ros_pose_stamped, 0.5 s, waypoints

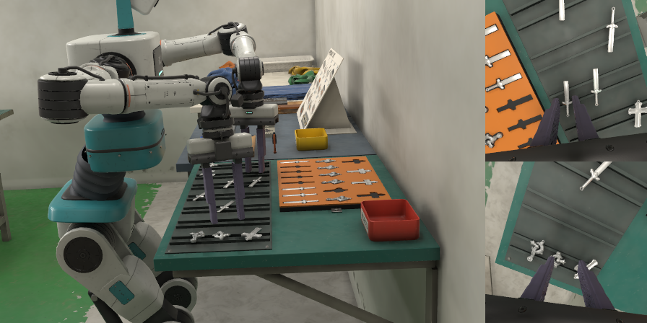R 303 -444 852, 4 -13 -99, 98 20 1, 46. L 381 -93 853, 0 1 -100, -95 32 0, 24. Base. Camera 316 -1655 1291, 2 97 -26, 100 -4 -6
right_pose: {position: {x: 0.3029, y: -0.4442, z: 0.8519}, orientation: {x: 0.630, y: 0.774, z: -0.036, w: 0.055}}
right_gripper: {position: 0.0458}
left_pose: {position: {x: 0.3813, y: -0.0931, z: 0.8529}, orientation: {x: -0.583, y: 0.812, z: 0.002, w: 0.002}}
left_gripper: {position: 0.0244}
base: {forward: 0.0000, left: 0.0000, turn_left: 0.000}

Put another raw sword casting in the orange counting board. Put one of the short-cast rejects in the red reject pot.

right_pose: {position: {x: 0.2906, y: -0.4568, z: 0.8398}, orientation: {x: 0.651, y: 0.756, z: -0.044, w: 0.056}}
left_pose: {position: {x: 0.3765, y: -0.1002, z: 0.8419}, orientation: {x: -0.548, y: 0.837, z: 0.001, w: 0.001}}
base: {forward: 0.0000, left: -0.0001, turn_left: 0.000}
